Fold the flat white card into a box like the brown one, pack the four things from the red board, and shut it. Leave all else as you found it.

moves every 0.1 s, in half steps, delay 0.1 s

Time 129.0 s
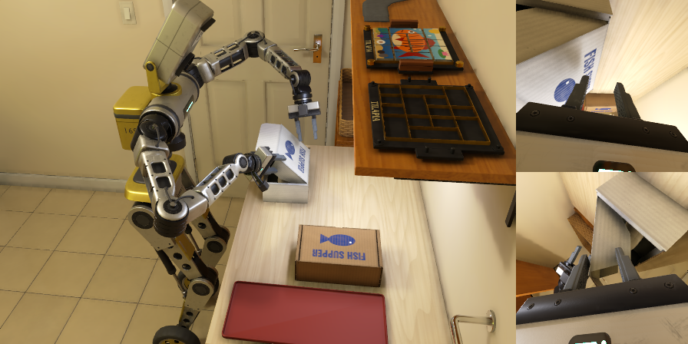C535 R510724587563545564446584493045e437698491 L536723619509586449598483489044e491665706

R501500496501502506500 L486518459498500502500e512498472
R501496490500504514500 L484518484498500500500
R501492476497512535500 L488512498
R497484462494518559500
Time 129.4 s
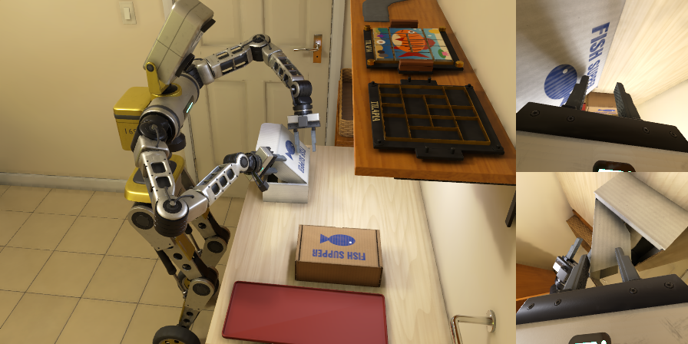C535 R510723586561548563442581494045e437697491 L533728609506586449598487489044e495664698

R476470471495518569500
R446458491495518569500
R421450513495518565500e540452515
R407444531496516559500e545450520
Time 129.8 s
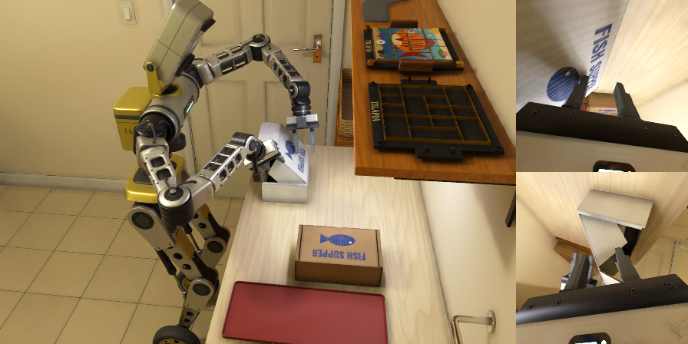C535 R505718580540574554411546502045e443687492 L533728609506586449598486489044e495664699

R419456556496512545500
R446478580496508529500
R473498597498506514500
R494512604
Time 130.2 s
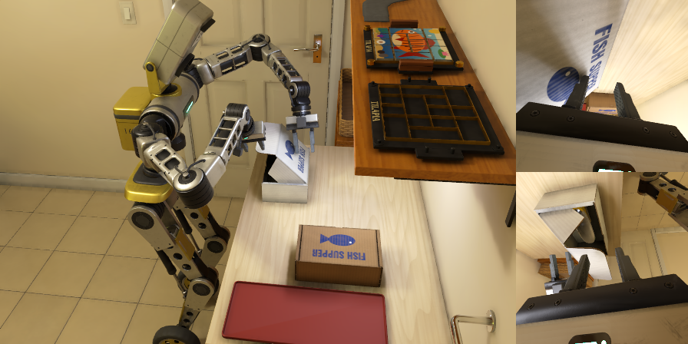C535 R490709589519585549402517509045e456679499 L533728609507586449598486489044e495664699

R503516596502500498500
R505514580e553490565
R503508550e532494544
R501504520e513500518
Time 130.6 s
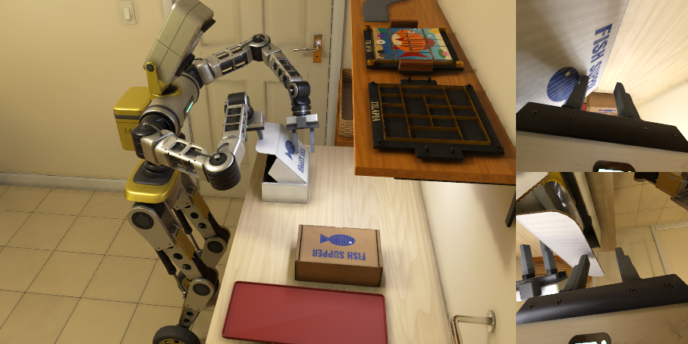C535 R489712612517586548402514511045e472677515 L533728609506586449598486489044e495664699

hold
hold
hold
hold
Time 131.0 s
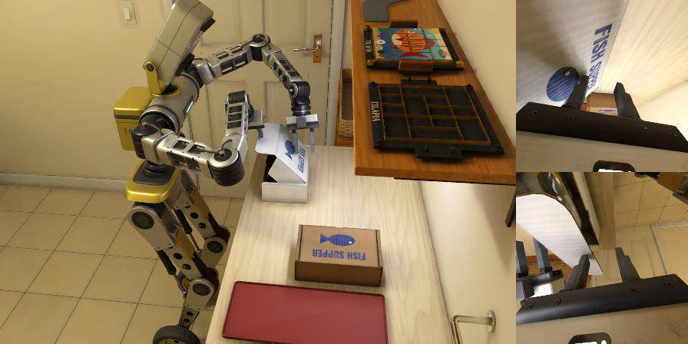C535 R489712614518586548402514511045e473677517 L533728609506586449598486489044e495664699

R496518501 L496504501
R492538503 L494504501
R496550503 L492506501500502500500
R502552500500502500500 L494504501
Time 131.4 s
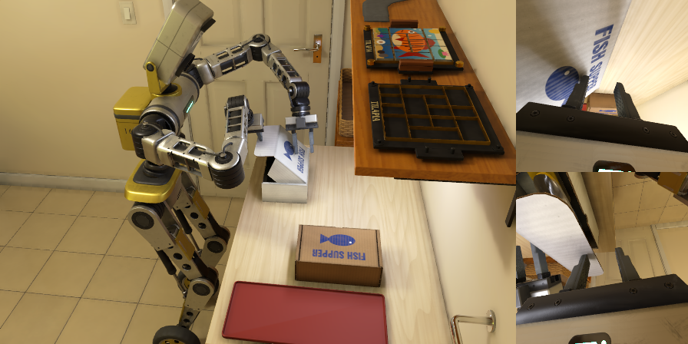C535 R488717615518586549402514511044e473679517 L532728609506586449598486489044e495664699

R510552499 L494504501
R518550498 L494506501
R524546497 L494506501
R528540496 L494506501
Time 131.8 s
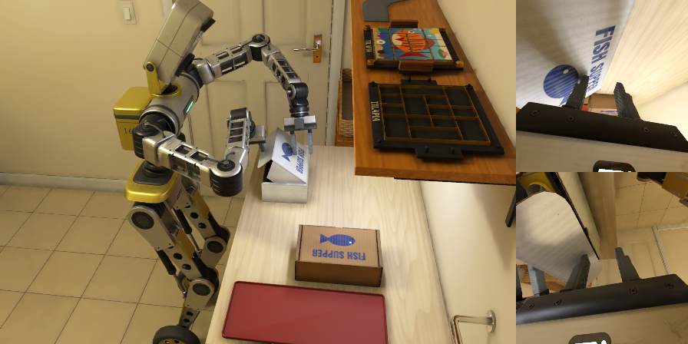C535 R490728615518586549402514512044e473685516 L531729609506586449598486488044e495664699

R528534496 L494508501
R526530496 L494510501
R514528498 L494510501
R502526498 L494510501
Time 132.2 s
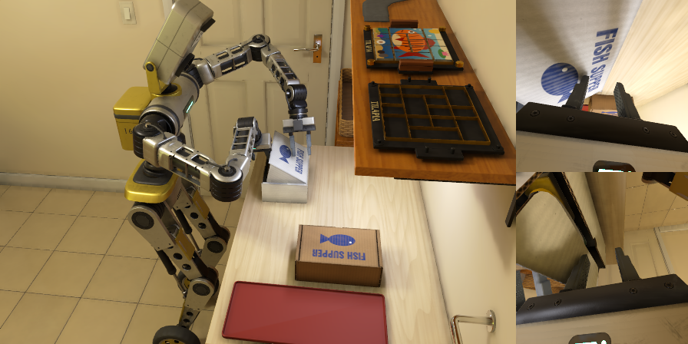C535 R495735614518586549402514512044e472690516 L530731609506586449598486488044e495665699

R490518499 L494512501
R482512498 L494512501
R475498493e495494493 L494514501
R470484486e492484485 L494516501
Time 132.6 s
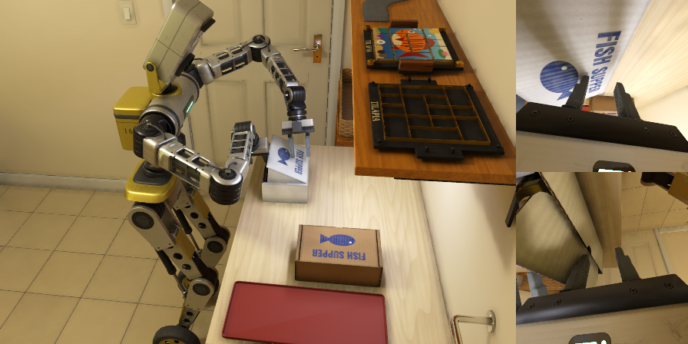C535 R491739614518586549402514512044e472692516 L529733610506585448598486489044e495665700

R473470478 L494518501
R480464468 L494518501
R486464459 L496518501
R490466457 L496518501
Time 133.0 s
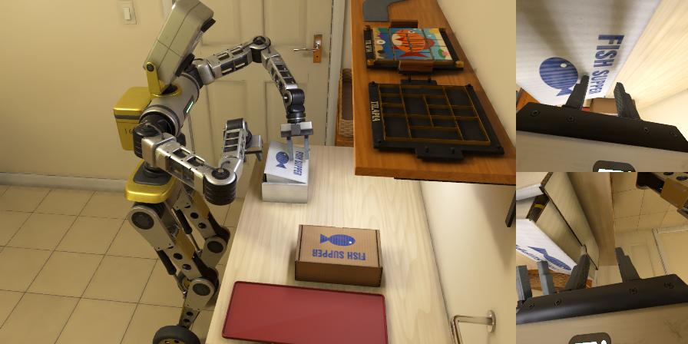C535 R486732608518586548402514512045e469689511 L528736610506586449598486488044e495666700

R492468455 L498518500
R493470452 L498518500
R495474450 L498518500
R499476450 L500516500
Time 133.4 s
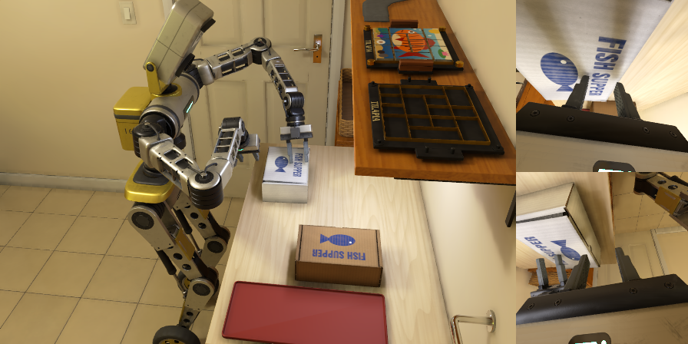C535 R484725598518586548402514512045e460685502 L527739610506586449598486488044e495668700

R499478450 L500516500
R497478452 L500518500
R500488470 L500518500502500500500
R503496490
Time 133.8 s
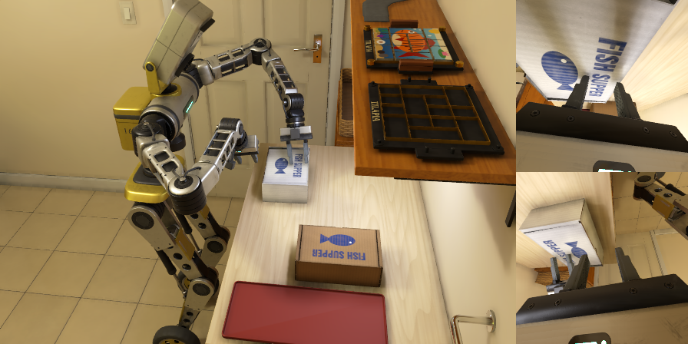C535 R484721589518586548402514512045e449682495 L527739610506585448598486488044e496669700

hold
hold
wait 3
R504502499
hold
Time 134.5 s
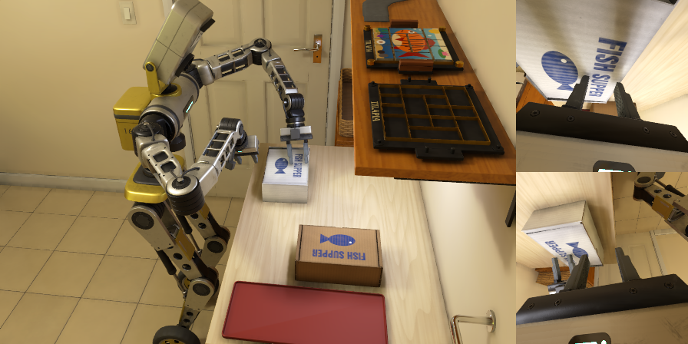C535 R484720587518586548402514512045e448682494 L527739610506585448598486488044e496669699

hold
hold
R499492492500500500525 L497484506502500500526
R494486487 L490452516
R492482487 L477428537
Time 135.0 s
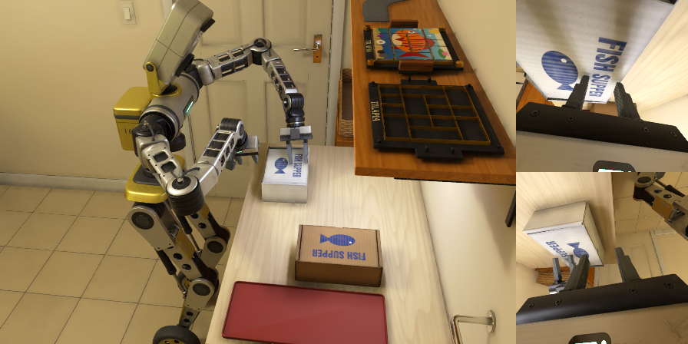C535 R484720587518586548402514512045e448682494 L527739610505586449598487488046e495668700

R492482487 L458432564
R492482487 L451440581e435476584
R492484487 L447442586e425488587
R492484487 L445442586e419498584
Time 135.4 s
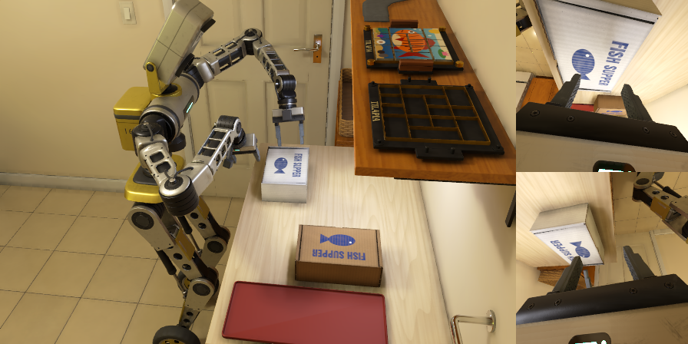C535 R483716584518586548402514512070e444681492 L519725622506586449598486489070e485662714

R492484487 L449446582
R497490492 L467468551
L488488518
hold
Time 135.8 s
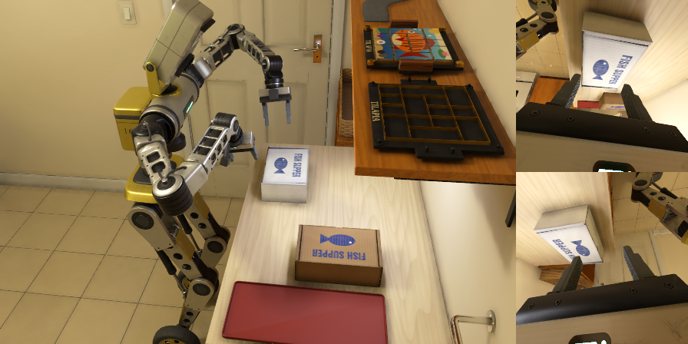C535 R481713582518586548402514512070e441680491 L509714638506586449598486489070e470663729

hold
R498500500
hold
hold
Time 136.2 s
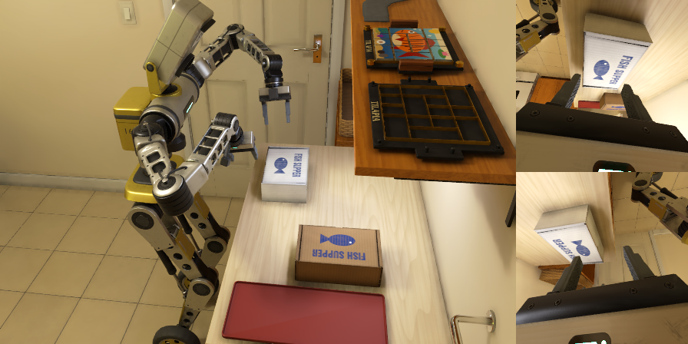C535 R481713581518586548402514512070e441679491 L509714638506586449598486488070e470663729

hold
hold
hold
hold
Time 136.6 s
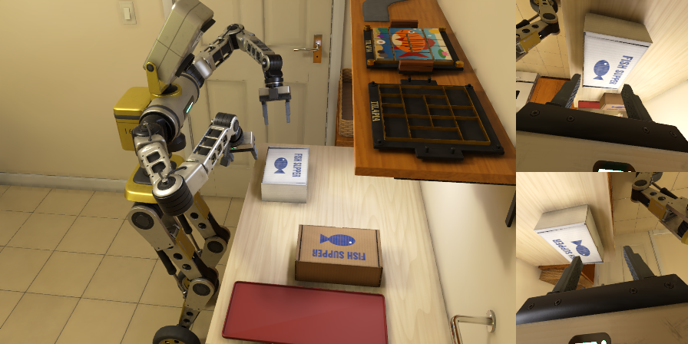C535 R481713581518586548402514512070e441679491 L509714638506586449598486488070e470663729

hold
hold
hold
hold
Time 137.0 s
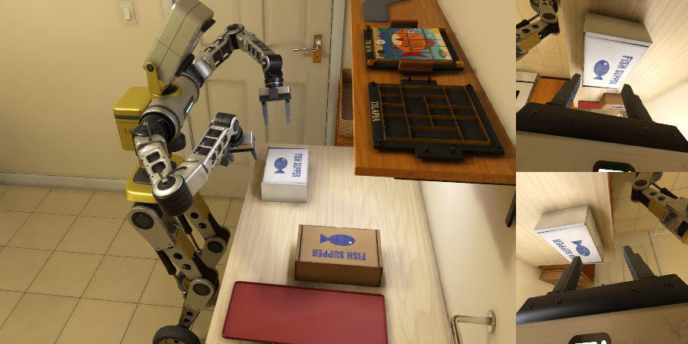C535 R481713581518586548402514512070e441679491 L509714638506586449598486488070e470663729

done
